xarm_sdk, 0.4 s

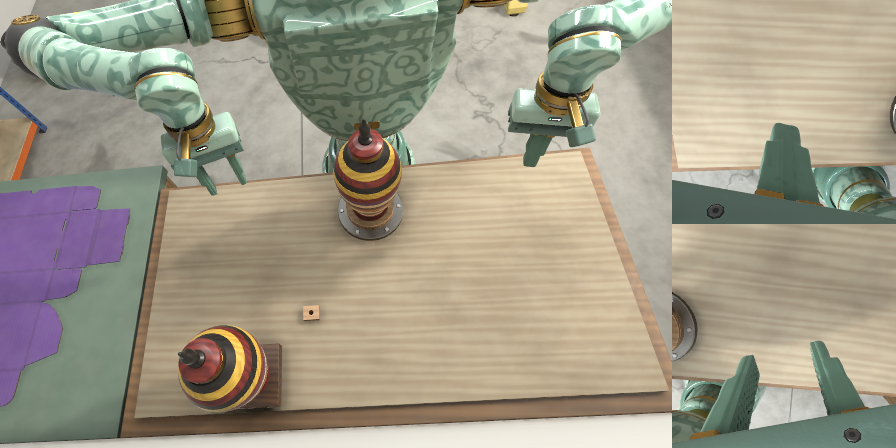R 387 -258 1095, 14 5 -99, 28 -96 0, 44. L 393 262 1080, 14 -3 -99, -25 -97 -1, 0. Base. Camera 771 -21 1679, -43 -8 -90, 5 99 -11
right.set_servo_cartesian([387.4, -257.9, 1095.0, -179.7, -8.2, 16.4])
right.set_gripper_position(338)
left.set_servo_cartesian([392.9, 261.9, 1080.0, -179.4, -8.1, -14.6])
left.set_gripper_position(0)
base.move(0.0, 0.0, 0.0)

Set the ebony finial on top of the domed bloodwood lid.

right.set_servo_cartesian([391.4, -276.5, 1082.8, -180.2, -8.1, 15.5])
left.set_servo_cartesian([392.8, 262.3, 1079.9, -179.4, -8.1, -14.6])
base.move(-0.2, -0.1, 0.0)
